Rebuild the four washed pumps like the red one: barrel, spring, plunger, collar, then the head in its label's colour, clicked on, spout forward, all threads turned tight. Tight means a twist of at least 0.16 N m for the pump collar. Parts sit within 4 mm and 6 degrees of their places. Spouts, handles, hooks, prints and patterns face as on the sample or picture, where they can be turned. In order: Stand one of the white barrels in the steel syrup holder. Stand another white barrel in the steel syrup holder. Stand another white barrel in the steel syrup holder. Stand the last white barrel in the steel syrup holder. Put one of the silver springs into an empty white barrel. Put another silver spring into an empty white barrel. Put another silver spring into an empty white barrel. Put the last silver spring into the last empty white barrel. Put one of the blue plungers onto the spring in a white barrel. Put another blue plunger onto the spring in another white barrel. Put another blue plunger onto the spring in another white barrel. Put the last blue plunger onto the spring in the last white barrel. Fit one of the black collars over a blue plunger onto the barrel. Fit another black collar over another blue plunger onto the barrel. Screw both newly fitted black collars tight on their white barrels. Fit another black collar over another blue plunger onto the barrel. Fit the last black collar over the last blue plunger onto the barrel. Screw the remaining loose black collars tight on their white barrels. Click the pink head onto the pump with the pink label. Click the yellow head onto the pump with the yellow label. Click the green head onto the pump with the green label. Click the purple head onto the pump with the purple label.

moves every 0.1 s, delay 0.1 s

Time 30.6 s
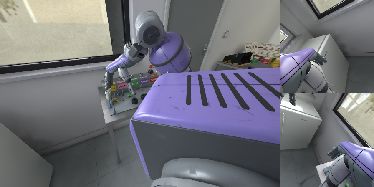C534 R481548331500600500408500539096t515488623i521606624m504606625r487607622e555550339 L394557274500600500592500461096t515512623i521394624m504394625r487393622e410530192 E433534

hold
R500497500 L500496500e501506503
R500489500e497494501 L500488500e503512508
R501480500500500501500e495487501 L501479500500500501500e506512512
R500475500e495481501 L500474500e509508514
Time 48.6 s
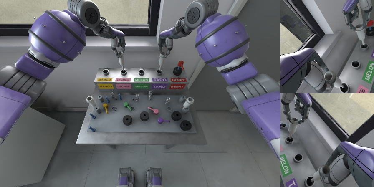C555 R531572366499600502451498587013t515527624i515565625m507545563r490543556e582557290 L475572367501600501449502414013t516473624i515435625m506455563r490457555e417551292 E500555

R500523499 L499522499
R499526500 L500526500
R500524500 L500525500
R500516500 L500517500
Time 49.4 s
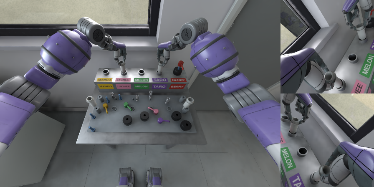C555 R531587366499600501450499587013t515527624i515565625m507545563r490543556e582564286 L475587367500600502449502414013t516473624i515435625m506455563r490457555e417558289 E500555

R500529500 L500529500
R500521500 L500521500
R500514499 L500514500
R500509499 L500509499
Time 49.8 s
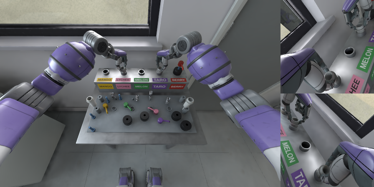C555 R531598366499600501450499587013t515527624i515565625m507545563r490543556e581568284 L475598367500600502449502414013t516473624i515435625m506455563r490457555e417563287 E500555

R500504500 L500504500
hold
hold
hold
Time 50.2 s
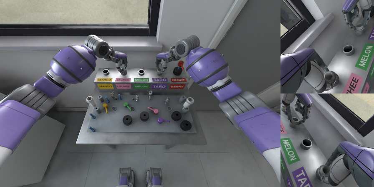C555 R531600366499600501450499587012t515527624i515565625m507545563r490543556e581568283 L475600367500600502449502414013t516473624i515435625m506455563r490457555e417563286 E500555

Rt501507498i501493498 Lt500493498i501507498
Rt500501500i500500501 Lt499500500i500501500
Rt500499500i500501500 Lt500501500i500499500
Rt500498500i500501500 Lt500501500i500498500
Rt500498500i500502499 Lt500502500i500498500
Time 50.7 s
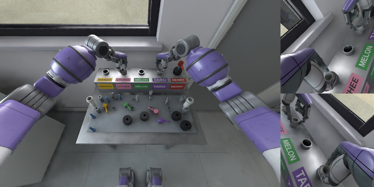C555 R531599366499600501450499587016t515525624i515567626m507545563r490543556e581568283 L475600367500600502449502414016t515475624i515432626m506455563r490457555e417563286 E500555

Rt500497500i500502500 Lt500503500i500498500
Rt500493500i500508500m500499504r500499504 Lt500507500i500493500m500501504r500502504
Rt500494500m500500506r500498506 Lt500505500m500502507r500501505
Rm500500506r500497507 Lm500502507r500501505
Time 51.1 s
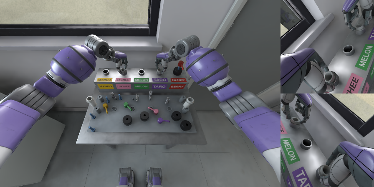C555 R531599366499600501450499587024t515519624i515574626m507544567r490542559e581568283 L475599367500600502449502414024t515480624i515427626m506457567r490459559e417563286 E500555

Rm500500506r500499505 Lt500501500i500498500m500500506r500501506
Rm500499505r500500504 Lm500499505r500501505
Lr500501504
R500498500 L500498500
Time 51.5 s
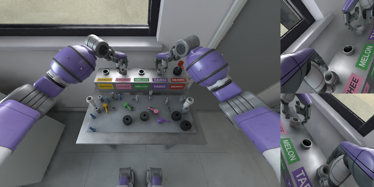C555 R531599366499600501450499587026t515518624i515575626m507543573r490540565e581568283 L475599367500600502449502414025t515481624i515425626m506457574r490460565e417563286 E500555

R500494500 L500494500
R502489497 L498488497
R505484493500501500500 L495483493
R511483484500502500500 L488483484500499500500
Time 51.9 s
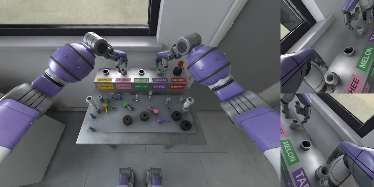C555 R532595365499600501451499587026t515518624i515575626m507543574r490540565e583567283 L474595365500600502449502414026t515481624i515425626m506457574r490460566e416562286 E500555

R518486473500503500500 L479488473500497500500
R525491462500503500500 L471493463500496500500e462497472
R528495456500504500500e539500465 L467495458500496500500
R530497454500505500500 L465497455499495500500
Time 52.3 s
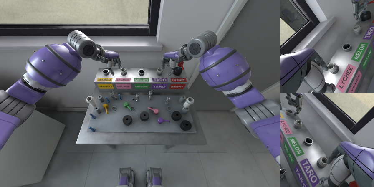C555 R541591351499600502455498589026t515518624i515575626m507543574r490540565e595568273 L463591352500600503454503411026t515481624i515425626m506457574r490460566e402560276 E500555

R531499453499505500500 L465499455499495500500
R531501452499505500500 L464501454499495500500
R531501452499505500500 L464502454499495500500
R529501456499504500500 L467502457499495499500
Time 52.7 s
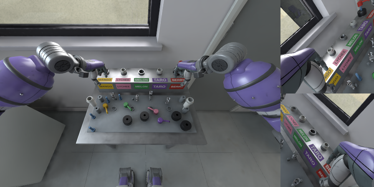C555 R555591329499600502462498593026t515518624i515575626m507543574r490540565e611564254 L447591331500600503461503408026t515481624i515425626m506457574r490460566e386554257 E500555

R527502461499504500500 L470502462499496499500
R522502468 L476502469499497500500
R516501475500502500500 L482502477
R511501483 L487501484499499500500
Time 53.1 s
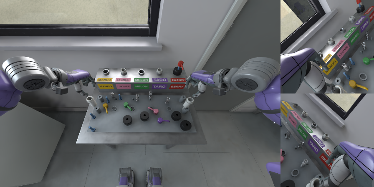C555 R562591318499600502466498594026t515518624i515575626m507543574r490540565e621551239 L438592320500600503465503407026t515481624i515425626m506457574r490460566e377541242 E500555

R507501490 L492501490
R504500495 L495501495
hold
hold
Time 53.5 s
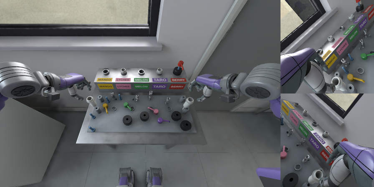C555 R564591315499600502466498594026t515518624i515575626m507543574r490540565e624545235 L436592317501600502465502406026t515481624i515425626m506457574r490460566e376536239 E500555

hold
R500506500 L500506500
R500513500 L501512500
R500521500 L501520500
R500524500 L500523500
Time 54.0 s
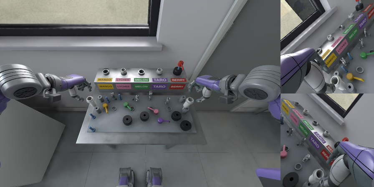C555 R564596315499600502466498594026t515518624i515575626m507543574r490540565e623548235 L436597317501600502465502406026t515481624i515425626m506457574r490460566e376538239 E500555

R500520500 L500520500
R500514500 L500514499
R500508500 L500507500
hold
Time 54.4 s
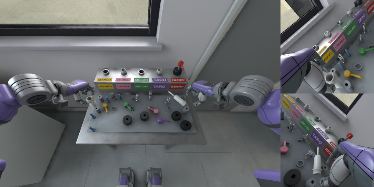C555 R564602315499600502466498594026t515518624i515575626m507543574r490540565e622552234 L436603317501600502465502406026t515481624i515425626m506457574r490460566e376541239 E500555

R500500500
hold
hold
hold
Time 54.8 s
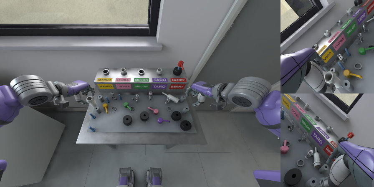C555 R564603315499600502466498594026t515518624i515575626m507543574r490540565e622552234 L436603317501600502465502406026t515481624i515425626m506457574r490460566e377541239 E500555

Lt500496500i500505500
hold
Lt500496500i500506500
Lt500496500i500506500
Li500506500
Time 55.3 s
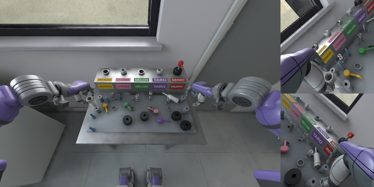C555 R564603315499600502466498594026t515518624i515575626m507543574r490540565e622552234 L436603317501600502465502406019t515477624i515430626m506457574r490460566e377541239 E500555

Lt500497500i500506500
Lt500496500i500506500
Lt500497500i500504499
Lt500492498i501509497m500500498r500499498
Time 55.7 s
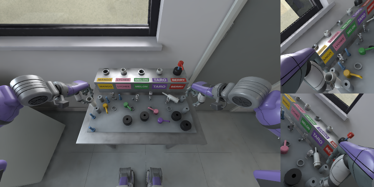C555 R564603315499600502466498594026t515518624i515575626m507543574r490540565e622552234 L436603317501600502465502406014t515475625i515435626m506457574r490460566e376541239 E500555

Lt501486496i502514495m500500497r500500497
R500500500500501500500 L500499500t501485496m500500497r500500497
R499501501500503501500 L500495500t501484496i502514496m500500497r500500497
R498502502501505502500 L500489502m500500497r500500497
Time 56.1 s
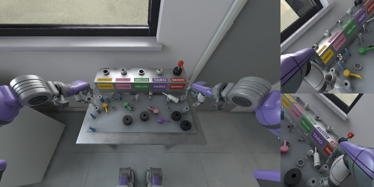C555 R564603315499600502467498594026t515518624i515575626m507543574r490540565e622552234 L436603317501600502465502406013t515475624i515437625m507456571r490460563e376541239 E500555

R497504504502508502500 L501482505m500500497r500500497
R496505505504511503500 L503475511m500500497r500499497
R495506505505515504500 L505470520
R495506505506518505500 L506468529m500500497r500499498
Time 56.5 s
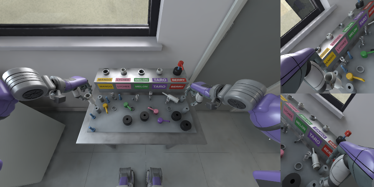C555 R563604317496600506480493598026t515518624i515575626m507543574r490540565e619559232 L437595320501600502465502406013t515474624i515437626m507456567r490459559e377542243 E500555

R494506506508521505500 L508468537e514520535
R494507507509523504500 L509469543m500500497r500499498e519519542
R493507507510523503500 L510472545
R493507506510524503500 L510474546
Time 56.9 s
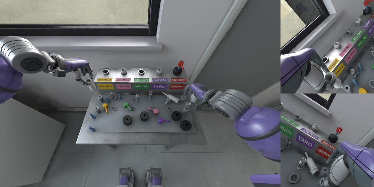C555 R560607320493598521514480597026t515518624i515575626m507543574r490540565e608575229 L440580338501600502465502406013t515474624i515436626m507456564r490458556e385549259 E500555

R492508506510524502500 L511477548m500499499r500499499
R493507506509521501500e461534497 L510480547
R493506507508519500500e464527500 L510485544
R495505506507516500500 L508490538
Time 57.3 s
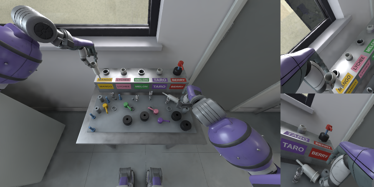C555 R558610323498594533541470586026t515518624i515576626m507543574r490540565e592590227 L444572355501600501465501406013t515474624i515436626m507455563r490457555e397550276 E500555

R495504505506512499500 L506496529
R495504503504509499500 L504502520
R497502503503506499500 L502504512
R498501502502503500500 L500504506
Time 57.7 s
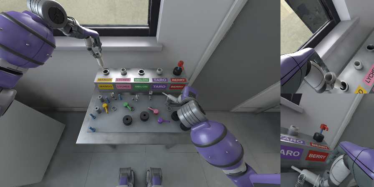C555 R556611325505591540555464575026t515518624i515575626m507543574r490540565e583595227 L447572367501600501465501406013t515474624i515436626m507455563r490457555e403550283 E500555

L500502502
hold
hold
hold
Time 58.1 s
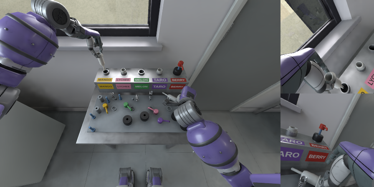C555 R555611325505591541556463575026t515518624i515575626m507543574r490540565e582596227 L447572367501600502465502406013t515474624i515436626m507455563r490457555e403550283 E500555

R500502501 L500506500
R500504501500501500500 L500513500499500499500
R499506502500502500500 L500522500
R498508503 L500526500
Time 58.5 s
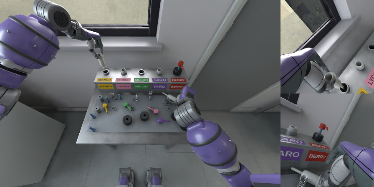C555 R555613326506591541557463574026t515518624i515575626m507543574r490540565e581596227 L447577367501600501465501406013t515474624i515436626m507455563r490457555e403552282 E500555

R497512505500502500500 L500524500
R497515505 L500518499
R498516505500502500500 L500512500
R499517504 L500514500
